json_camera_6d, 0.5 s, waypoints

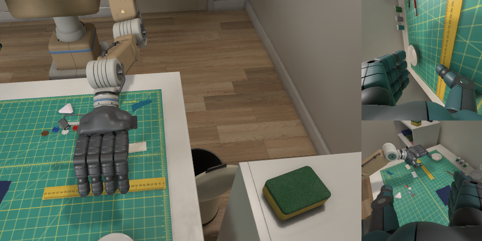R -503 -118 620, 75 63 20, -43 69 -58, 156, tips 0 -96 181, 43 93 184, 14 93 184, -14 93 184, -43 93 184. L -169 145 659, 7 99 -15, -4 15 99, 77, tips 0 52 180, 43 -51 183, 14 -51 183, -14 -51 183, -43 -51 183. Camera 1423, -1 -65 -76
{"right": {"position": [-0.503, -0.118, 0.620], "rotation": [0.505, -0.343, -0.792, -0.432, 0.694, -0.576], "gripper": 0.156, "thumb": [0.000, -0.096, 0.181], "index": [0.043, 0.093, 0.184], "middle": [0.014, 0.093, 0.184], "ring": [-0.014, 0.093, 0.184], "little": [-0.043, 0.093, 0.184]}, "left": {"position": [-0.169, 0.145, 0.659], "rotation": [-0.996, 0.067, -0.053, -0.043, 0.150, 0.988], "gripper": 0.077, "thumb": [0.000, 0.052, 0.180], "index": [0.043, -0.051, 0.183], "middle": [0.014, -0.051, 0.183], "ring": [-0.014, -0.051, 0.183], "little": [-0.043, -0.051, 0.183]}}

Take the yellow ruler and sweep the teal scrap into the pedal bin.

{"right": {"position": [-0.502, -0.118, 0.620], "rotation": [0.507, -0.342, -0.791, -0.432, 0.693, -0.577], "gripper": 0.156, "thumb": [0.000, -0.096, 0.181], "index": [0.043, 0.093, 0.184], "middle": [0.014, 0.093, 0.184], "ring": [-0.014, 0.093, 0.184], "little": [-0.043, 0.093, 0.184]}, "left": {"position": [-0.113, 0.143, 0.667], "rotation": [-0.996, 0.069, -0.052, -0.041, 0.148, 0.988], "gripper": 0.087, "thumb": [0.000, 0.061, 0.180], "index": [0.043, -0.051, 0.183], "middle": [0.014, -0.051, 0.183], "ring": [-0.014, -0.051, 0.183], "little": [-0.043, -0.051, 0.183]}}
